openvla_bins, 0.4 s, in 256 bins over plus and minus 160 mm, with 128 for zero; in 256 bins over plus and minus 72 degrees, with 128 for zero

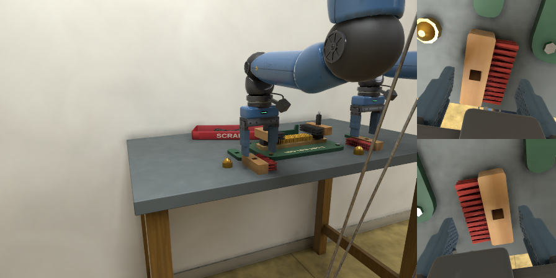R 532 -24 876, 3 97 24, 95 -11 30, 74. L 142 29 721, 4 97 24, 95 -11 30, 74. Base. Camera 1083, -3 -97 -25

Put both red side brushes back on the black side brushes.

128 132 129 128 128 128 202 128 131 128 128 128 128 202 128 128 128
